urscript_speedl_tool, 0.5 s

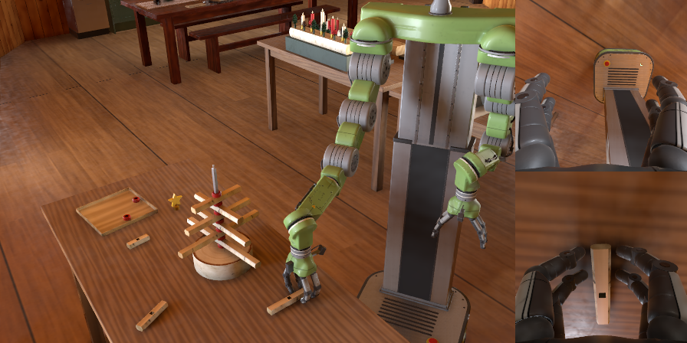R 74 1116 1247, 0 100 0, 58 0 -82, 39, tips 18 -28 147, 18 28 147, -18 27 146, -18 -27 146. L 589 1041 1392, 0 100 0, -88 0 47, 126, tips 18 74 147, 18 -74 147, -18 -74 147, -18 74 147. Base. Camera 1131, -3 48 88, 100 6 0

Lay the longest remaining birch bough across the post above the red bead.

speedl(in_tool([0.000, 0.002, 0.000, 0.00, 0.00, 0.00]), a=5) # right
rq_move(215) # right
set_thumb([0.000, 0.019, 0.000]) # right
set_index([0.000, -0.017, 0.000]) # right
set_middle([0.000, -0.015, 0.000]) # right
set_ring([0.000, 0.016, 0.000]) # right
speedl(in_tool([0.000, 0.000, 0.000, 0.00, 0.00, 0.00]), a=5) # left
rq_move(0) # left
set_thumb([0.000, 0.000, 0.000]) # left
set_index([0.000, 0.000, 0.000]) # left
set_middle([0.000, 0.000, 0.000]) # left
set_ring([0.000, 0.000, 0.000]) # left
set_base([0.000, 0.000, 0.000])
